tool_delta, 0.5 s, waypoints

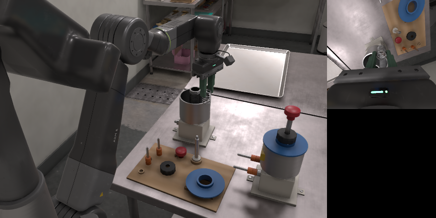R 131 539 921, 0 100 0, -72 0 -70, 28. Base. Camera 791, -2 55 84, 100 4 0

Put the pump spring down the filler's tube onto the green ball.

R423465468500500500496 B500500500
